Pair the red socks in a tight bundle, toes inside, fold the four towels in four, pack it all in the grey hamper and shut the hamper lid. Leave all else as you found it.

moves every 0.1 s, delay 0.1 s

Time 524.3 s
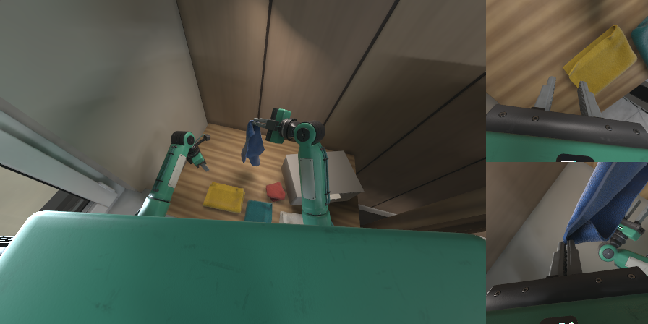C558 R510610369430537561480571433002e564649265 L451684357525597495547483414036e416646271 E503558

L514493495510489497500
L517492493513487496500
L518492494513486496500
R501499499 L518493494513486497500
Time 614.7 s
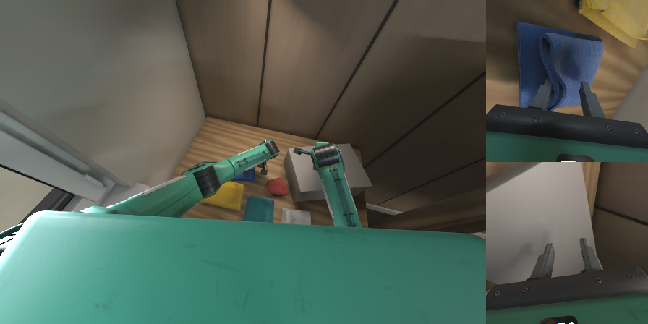C558 R585655358531580552506444583040e592648247 L500701368444583503417444503042e465621309 E503558

hold
L499498499
hold
L500498499
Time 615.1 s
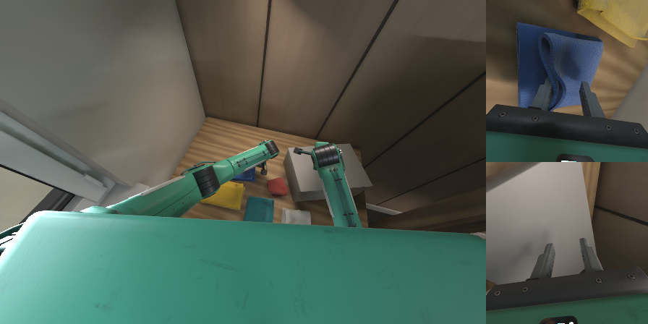C558 R585655358531580552506444583040e592648247 L500701368444583503417444503042e465621309 E503558

L504495499
L507492498
L509489498
L510488498500500499500
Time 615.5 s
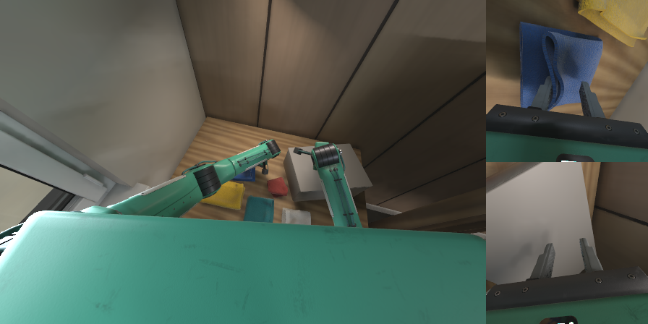C558 R585655358531580552506444583040e592648247 L502699368444583503417444503042e466621309 E503558

L511486498500500497500
L510485498500500496500
L510483498500500496500
L510484499500500496500
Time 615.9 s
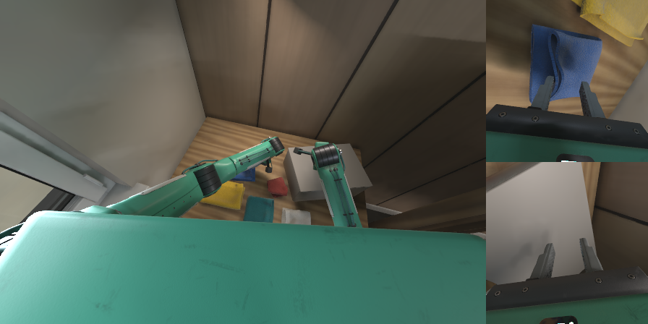C558 R585655358531580552506444583040e592648247 L506694367447585503415447503042e466620310 E503558

L506490499
hold
hold
hold
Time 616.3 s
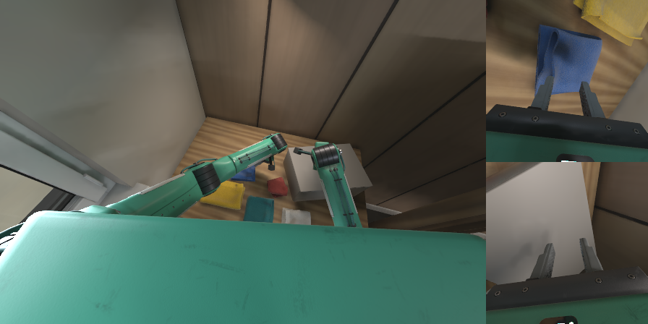C558 R585655358531580552506444583040e592648247 L510690367450586503414450503042e465620310 E503558

hold
hold
L498499499
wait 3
R499498499 L499498499
R499493499e497494501 L499493499e501492501
R499484499e497485501 L499484499e501483501
R499476499e499478502 L498476499e501477501
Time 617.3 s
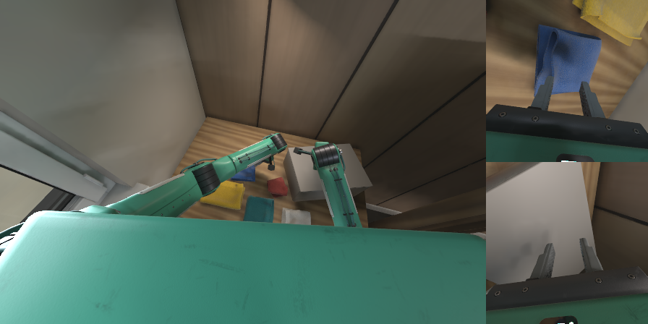C558 R585655358531580552506444583040e592648247 L509690367450586503414450503042e465620310 E503558

R499472498e501477504 L498472498e500476501
R499472498e501478504 L499473498e500477501
R499476499e500479503 L499476499e502477501
R499481500e499479501 L499481499e504477500
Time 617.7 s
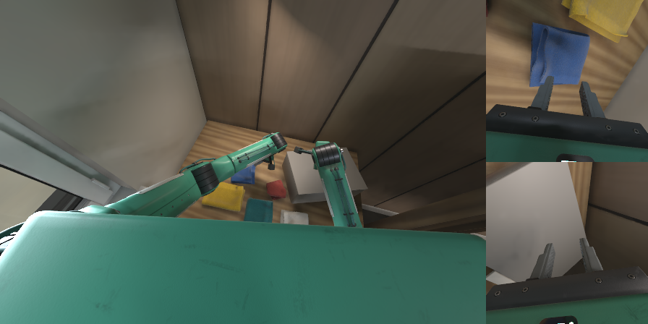C558 R586653358531580552506444583040e592648248 L509689367450586503414450503042e464620311 E503558

R499489499e499483499 L499488499e506480499
hold
hold
hold
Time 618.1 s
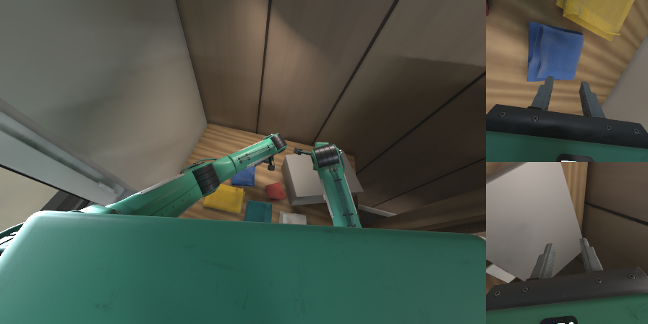C558 R586655358531580552506444583040e591648247 L509691367450586503414450503042e465620310 E503558

hold
R499498498499500501500 L498498500500499499500
R500500493496498505500 L494492500502495496500
R502502488493496510500 L488485501505490493500
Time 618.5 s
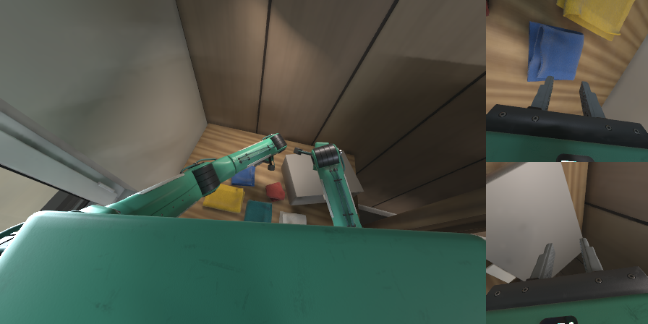C558 R586655358531580551506445583040e591648247 L509690367450587503414450503042e465620310 E503558

R504503485492495513500 L485482502506488492500
R503503484491495514500 L484483502506487492500
R504503484490494514500 L485484503506487492500
R505503485490494513500 L484484503506487492500
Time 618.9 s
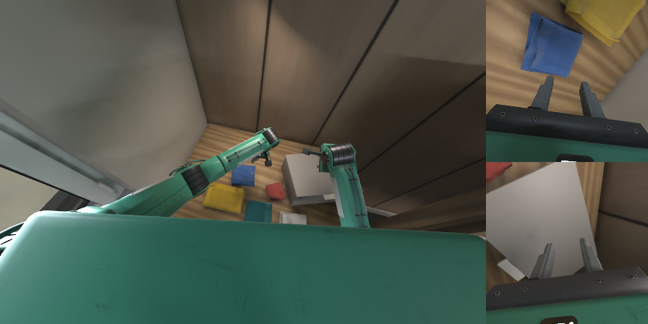C558 R587657353514589543509455589040e595647245 L505684368459591503410460485042e454624310 E503558

R505503485491495513500 L483484503506487492500
R504503484491495514500 L482485503506487492500
R504503484493495513500 L482485503506487492500
R505503484495495512500 L482486503506487492500
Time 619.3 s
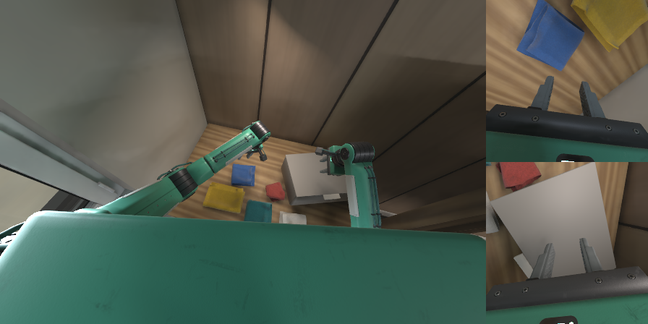C558 R589658347493595531509470595040e597646245 L498678370469595504410473465042e443628308 E503558

R506504484498496511500e500501489 L482486504506487492500
R506505483501497510500e497502484 L482487504506487492500
R506505483504497509500e497502480 L481487504506486492500
R506504484505497509500 L480487503506486491500
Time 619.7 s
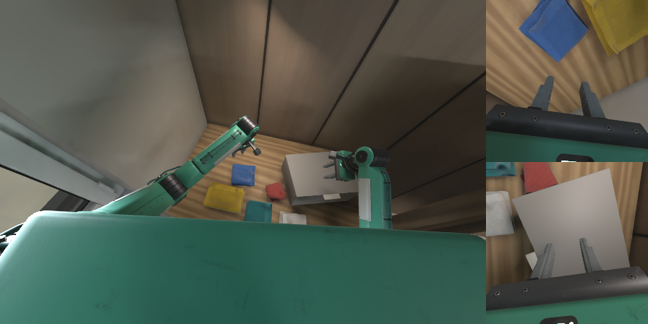C558 R592660340475593527507474596040e598646240 L491673372480598508416487447042e435631304 E503558

R506504484504497509500 L480488503507487491500
R506504484504497509500 L479488504507487492500
R506505483504497509500 L479489505506486492500
R506506484504498508500 L479489505506486491500
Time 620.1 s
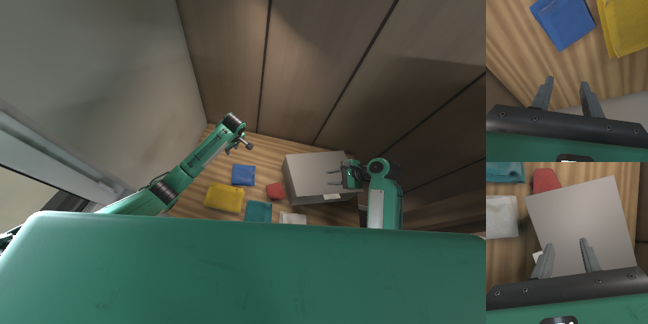C558 R595662334462587531507469595040e598646231 L483668374490598514428502431042e427634299 E503558

R507506484506498506500 L479489504506487491500
R507506485507499504500e490500480 L480490504506488492500
R504503489505500501500e492501487 L487493502504492496500
R501500495502500500500 L494498500
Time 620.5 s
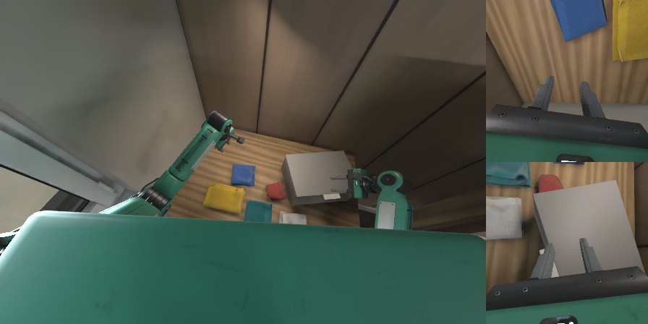C558 R599665328453581536507463592040e596646223 L475664376498598522444517419042e421637294 E503558

hold
L500499500500500500500
R499500500
hold
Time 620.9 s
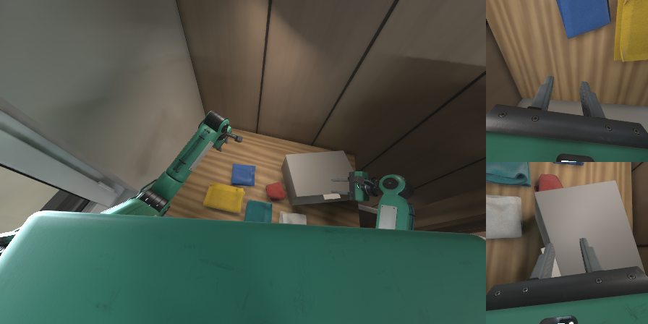C558 R599666327453580538507461592040e595646221 L474663377498597523446518418042e420637293 E503558

R497499499
hold
R498499499 L500499499
hold
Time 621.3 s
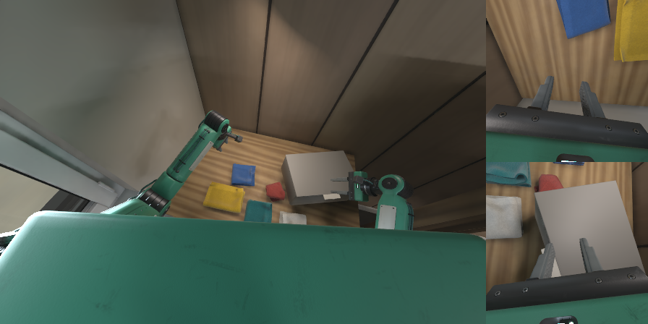C558 R599666327453580538507461592040e595646221 L474663377499597523446518418042e421637294 E503558

hold
hold
R502502492505500500500 L490495501503495496500
R506506486510501499500 L481492503505489493500
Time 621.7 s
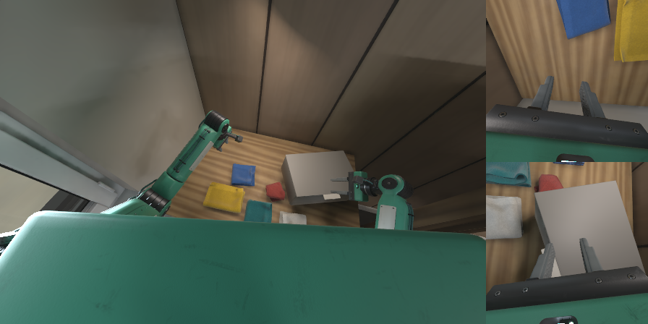C558 R599666327453580538507460592040e595646221 L474663377499597523447519418042e421637293 E503558

R508509482512501499500 L476490503507486491500
R507508482512501499500 L477490504507486491500e493507484
R507509485512501499500 L477491505507487491500e495506485
R508509487512501498500 L479491506506487492500
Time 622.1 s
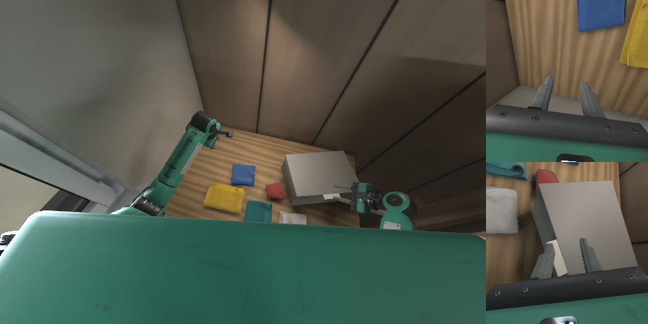C558 R602669321455573551508446584040e589645211 L465659379506594533467532412042e417639288 E503558

R507510490510502496500 L479491505506487492500
R505509491509503493500e477500485 L479491505506487492500
R504508493508505489500 L479492504506487492500
R503508493508506486500 L479491504507487492500
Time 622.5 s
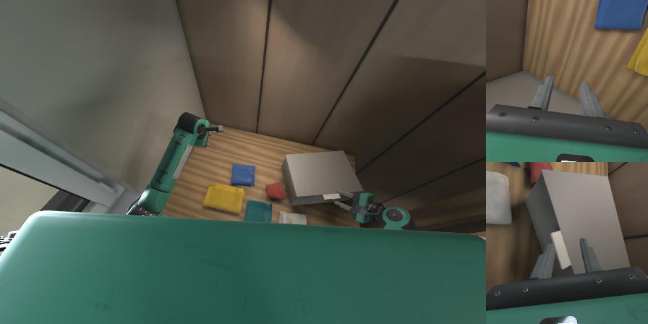C558 R605674317461567563506434575040e581645202 L456656381509590542488543410042e414642282 E503558

R503509494507507485500 L479492504506487492500
R503509495507507485500 L480492504506487492500
R503508496506507485500e468498492 L481492504506488492500
R503507497506506486500e469498494 L482492504506489493500
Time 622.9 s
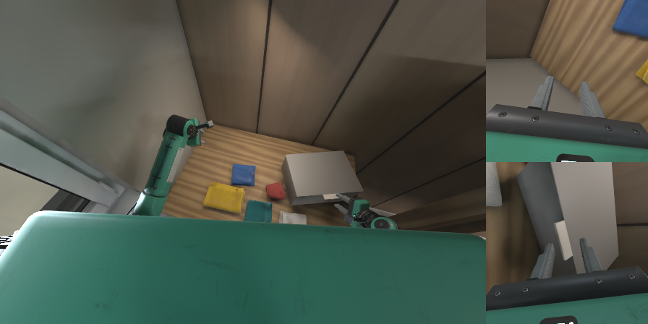C558 R607678315482566573498426567040e570644196 L448653384511585552510551414042e414644276 E503558

R501505498504504491500 L488495502504492496500
hold
hold
R501499499
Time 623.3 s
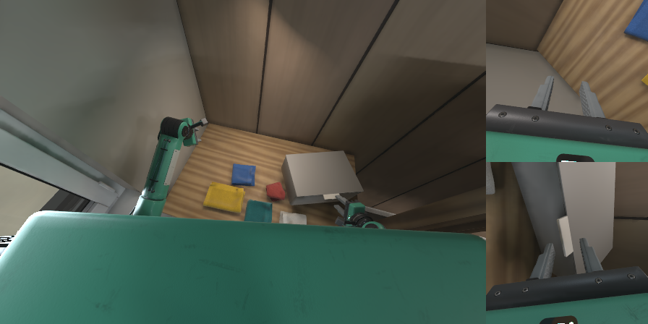C558 R608680315493565576493424564040e562643194 L444651385510582556520554418042e415645273 E503558

hold
hold
R501499499 L500499499
hold
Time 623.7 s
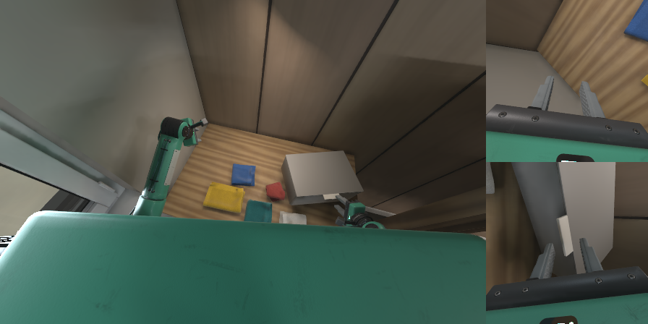C558 R607679315493565576493424564040e561643194 L444652384510582556520554418042e414645273 E503558

hold
hold
R499504507
R499509514500500500504
